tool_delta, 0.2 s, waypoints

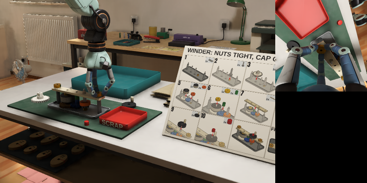R -143 363 1111, -1 100 0, -99 -1 10, 21, tips 0 -18 146, 16 9 147, -17 10 147. Base. Camera 460, 0 31 95, 100 1 0

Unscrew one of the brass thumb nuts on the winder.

R500499499500500467485t500509496i488492493m512492494
